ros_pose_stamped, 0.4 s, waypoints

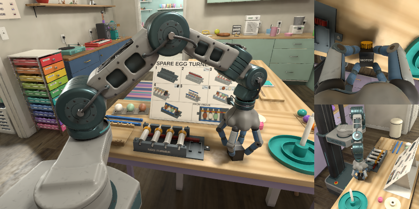R 445 -352 48, 0 0 -100, -41 -91 0, 57, tips 0 -38 157, 38 0 158, 0 38 158, -39 0 158. Base. Camera -148 -249 493, 85 27 -44, 28 -96 -4
pose: {position: {x: 0.4450, y: -0.3518, z: 0.0482}, orientation: {x: 0.978, y: -0.210, z: -0.001, w: 0.000}}
gripper: {position: 0.0569}
thumb: {thumb_x: 0.0000, thumb_y: -0.0381, thumb_z: 0.1574}
index: {index_x: 0.0378, index_y: 0.0000, index_z: 0.1576}
middle: {middle_x: 0.0000, middle_y: 0.0378, middle_z: 0.1579}
ring: {ring_x: -0.0385, ring_y: 0.0000, ring_z: 0.1577}
base: {forward: 0.0000, left: 0.0000, turn_left: 0.000}

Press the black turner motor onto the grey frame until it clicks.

pose: {position: {x: 0.4451, y: -0.3517, z: 0.0526}, orientation: {x: 0.978, y: -0.210, z: -0.001, w: 0.000}}
gripper: {position: 0.0398}
thumb: {thumb_x: 0.0000, thumb_y: -0.0177, thumb_z: 0.1495}
index: {index_x: 0.0074, index_y: 0.0000, index_z: 0.1439}
middle: {middle_x: 0.0000, middle_y: 0.0074, middle_z: 0.1442}
ring: {ring_x: -0.0085, ring_y: 0.0000, ring_z: 0.1446}
base: {forward: 0.0003, left: 0.0000, turn_left: 0.000}
